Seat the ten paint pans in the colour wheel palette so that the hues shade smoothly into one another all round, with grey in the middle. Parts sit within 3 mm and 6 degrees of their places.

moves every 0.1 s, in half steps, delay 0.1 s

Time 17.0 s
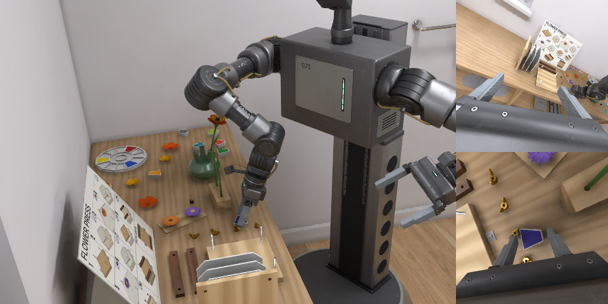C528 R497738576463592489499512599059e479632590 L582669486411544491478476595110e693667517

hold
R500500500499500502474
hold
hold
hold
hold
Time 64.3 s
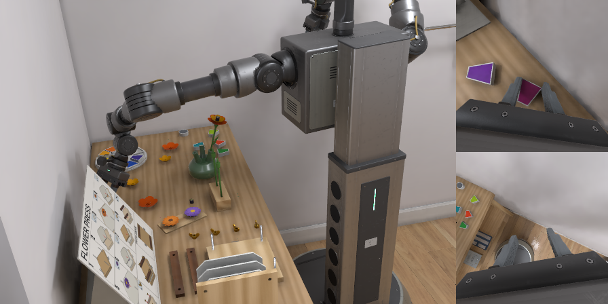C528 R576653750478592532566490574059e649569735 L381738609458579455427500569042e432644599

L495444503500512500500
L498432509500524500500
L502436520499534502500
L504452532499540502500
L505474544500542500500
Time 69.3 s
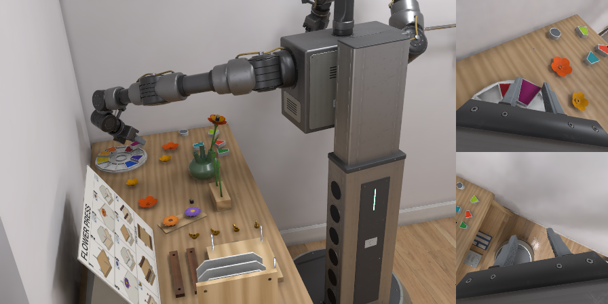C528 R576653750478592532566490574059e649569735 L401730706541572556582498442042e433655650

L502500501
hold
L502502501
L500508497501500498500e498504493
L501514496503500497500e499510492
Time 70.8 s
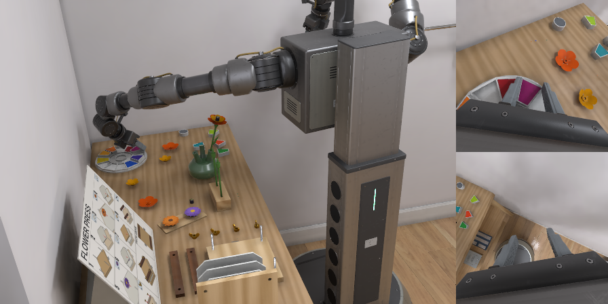C528 R576653750478592532566490574059e649569735 L401735705539576553581499442042e432655646

hold
L500504497
hold
hold
L500500500500500500500
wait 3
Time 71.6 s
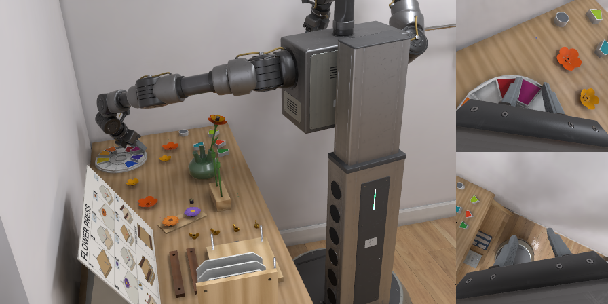C528 R576653750478592532566490574059e649569735 L401736705536579551581500442042e432654644

R500500500
hold
hold
hold
L500500500500500500517
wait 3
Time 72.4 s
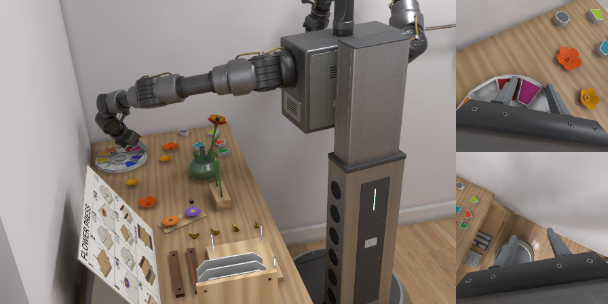C528 R576653750478592532566490574059e649569735 L401736705536579551581500442059e432654644

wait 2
L501484498
L503468497e491474474
L513448497e486460452
L531438500500502500500
L561446505500504500500
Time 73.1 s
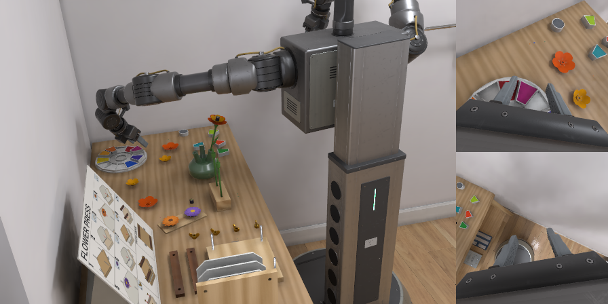C528 R576653750478592532566490574059e649569735 L402731705536579551581500442059e430650639

L589464507500506500500
L610484509
L620492509500504500500
L624498511500504500500
L626500512498506499500
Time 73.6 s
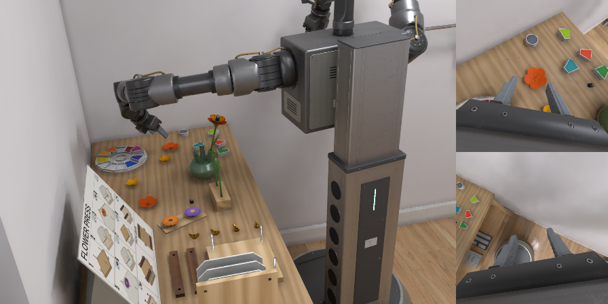C528 R576653750478592532566490574059e649569735 L426723707537579549579501439059e428645621

L624500511
L624500511500504500500
L626502509500504500500
L626504512500506500500
L622512511498506499500
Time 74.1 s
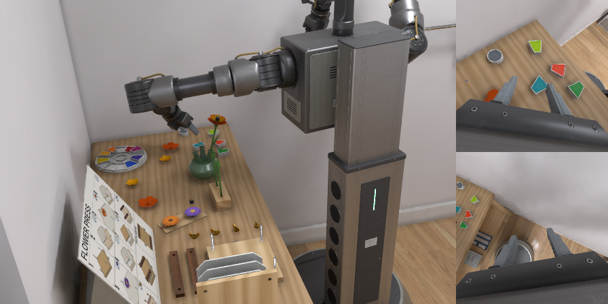C528 R576653750478592532566490574059e649569735 L456723710538580547577501436059e429646618

L614524510
L593534508500504500500
L567540504500504500500
L537532502
L516522500
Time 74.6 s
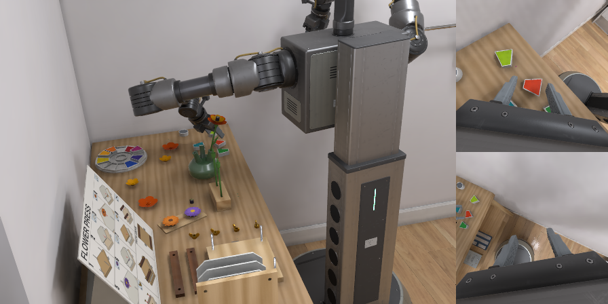C528 R576653750478592532566490574059e649569735 L479730712540580545575500434059e429652626

L503510500
hold
hold
L500508500500502500500
L500516500
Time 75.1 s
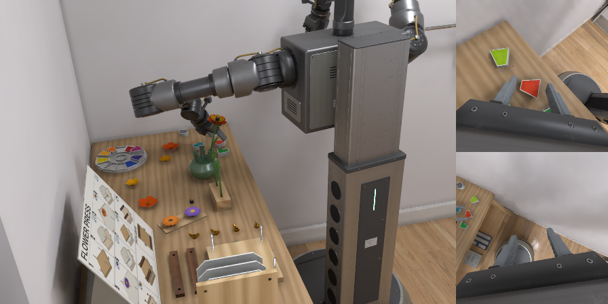C528 R576653750478592532566490574059e649569735 L480732712540580545575500434059e430654627

L500524500
L500526500
L501522498
L501516498
hold
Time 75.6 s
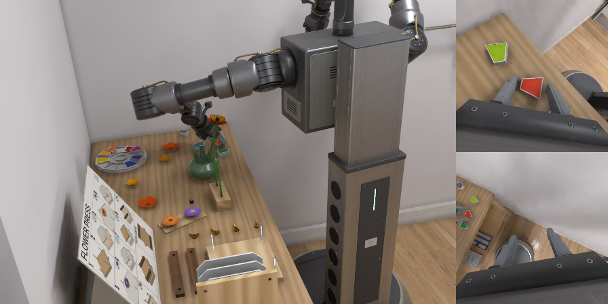C528 R576653750478592532566490574059e649569735 L480737712540580545574500433059e430656628

hold
L500500500
L500500500500500500474
hold
hold
hold
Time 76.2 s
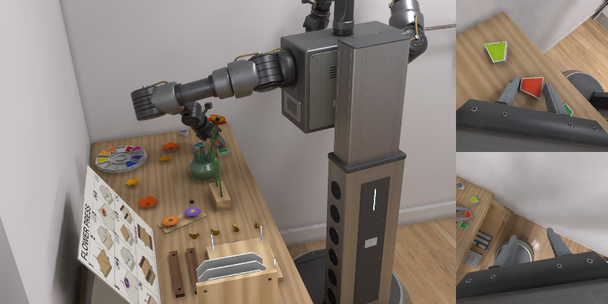C528 R576653750478592532566490574059e649569735 L480738712540580545574500433043e430657628

hold
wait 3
L500482500e496482499
L497460500500498500500e495478493
L495434503500488500500e493468484
L490420502500478500500
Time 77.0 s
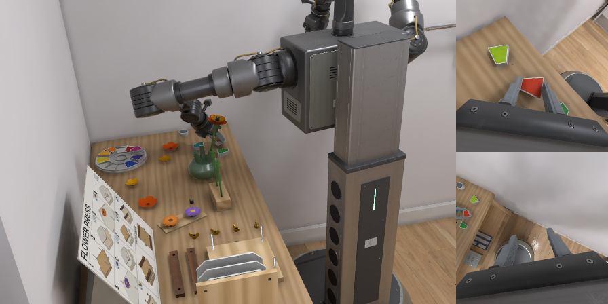C528 R576653750478592532566490574059e649569735 L479733712540580545575500434042e430654628

L476412503498468499500
L461410503498462499500
L448420503498460499500
L441436502498460499500
L438462503500460497500
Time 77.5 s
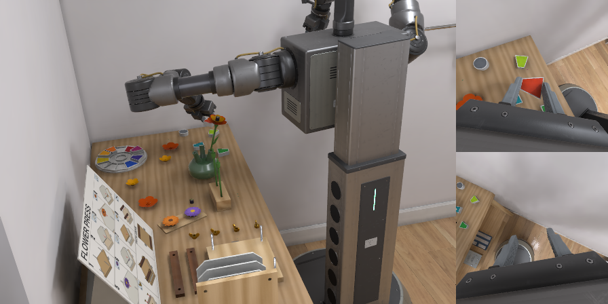C528 R576653750478592532566490574059e649569735 L471713713526580554591499458042e429646620

L438484503501460498500
L435498503500458500500
L436500501498458499500
L435500500498460499500
L435500500501460498500
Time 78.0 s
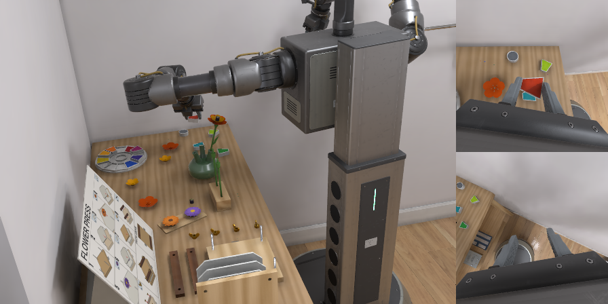C528 R576653750478592532566490574059e649569735 L455710713507580559600497492042e429643615

L438500500501460498500
L438500500501458498500
L435500500500458500500
L436500498500458500500
L438498500500460500500
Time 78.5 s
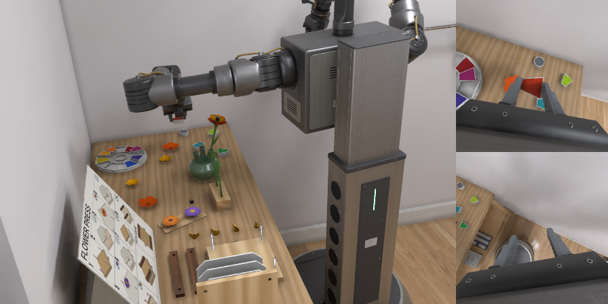C528 R576653750478592532566490574059e649569735 L439710713487580559596496526042e429643614

L436498498501460498500
L436500498501460498500
L437500497501458498500
L436500496500458500500e496496523
L437498497500458500500
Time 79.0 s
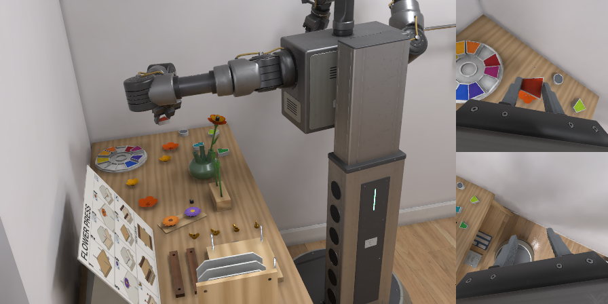C528 R576653750478592532566490574059e649569735 L424710713469580552581494558042e429643617

L437498497500460500500
L439500495501460498500
L439500495501460498500
L439500495500458500500
L439498495500458500500
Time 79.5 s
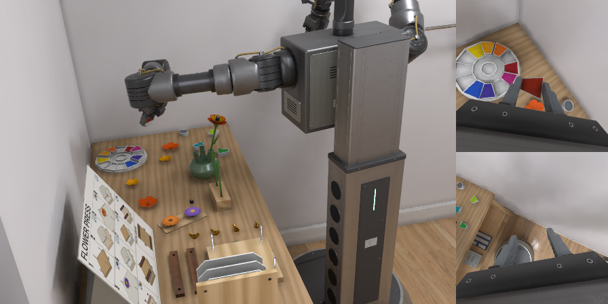C528 R576653750478592532566490574059e649569735 L408710711455580539557492582042e428643623

L439498495502458501500
L439502495502460501500
L440508494502460501500
L440522494502460501500
L441536495502458501500
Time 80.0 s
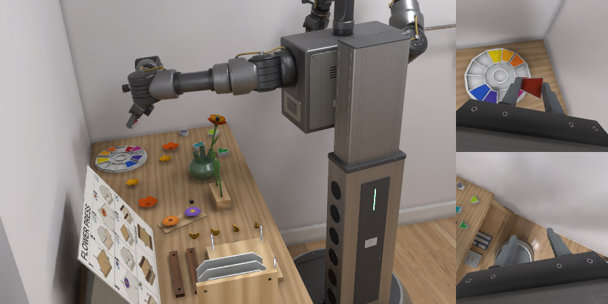C528 R576653750478592532566490574059e649569735 L394710710444580524529491595042e429645633

L444556495501458498500
L447568495503460500500
L457570492502462501500
L468562494502466501500
L484544497502476501500
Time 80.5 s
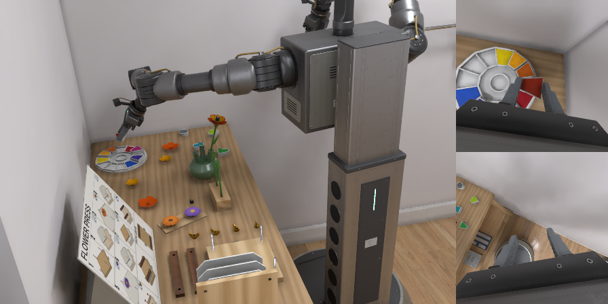C528 R576653750478592532566490574059e649569735 L380725709440580503492490599042e432651647

L496528499500488500500
hold
L501504498500498500500
hold
hold
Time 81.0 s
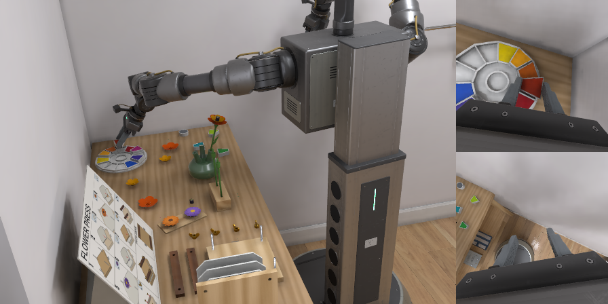C528 R576653750478592532566490574059e649569735 L379730708439580498483490598042e434655652

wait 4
L502500504
L503502505
L503508505502500501500
L502514501504500501500
L501518498
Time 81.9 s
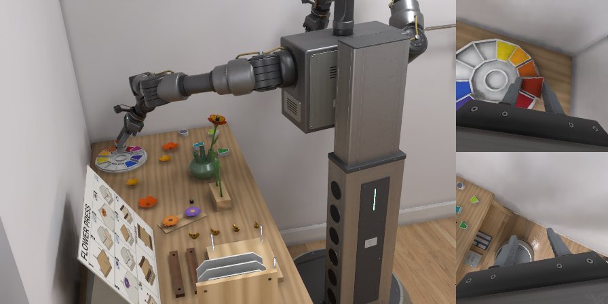C528 R576653750478592532566490574059e649569735 L379731709439579498483489598042e434655653

L500516497e500500500
L501512498
L500508500
L501506498497500500500
L501504496496502499500
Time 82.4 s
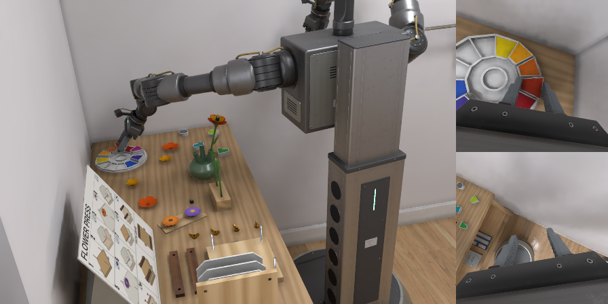C528 R576653750478592532566490574059e649569735 L379735709439579499483488598042e435656653

L501504496490500499500
L500504497486500498500
L500506500484500497500
L502504501487500497500
L500502500491500498500
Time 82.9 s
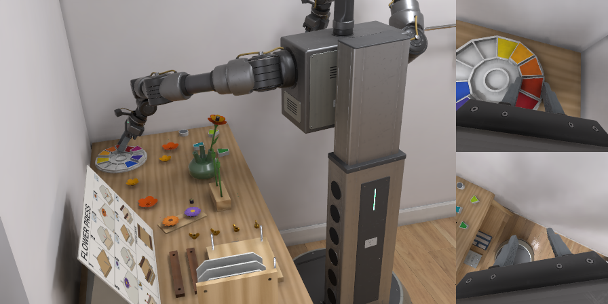C528 R576653750478592532566490574059e649569735 L379736708440580492483498599042e437657658

L500502500
hold
hold
hold
L500502500500500500518
hold
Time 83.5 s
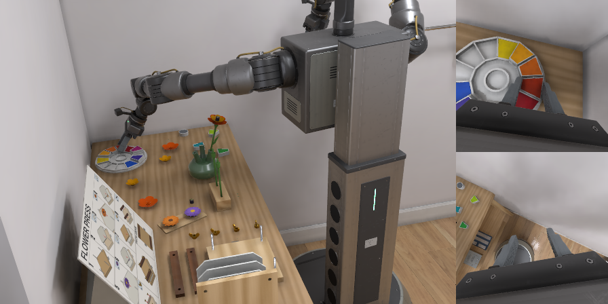C528 R576653750478592532566490574059e649569735 L379736709441580490483500599042e438657661

hold
hold
hold
hold
L498484499
L500466497
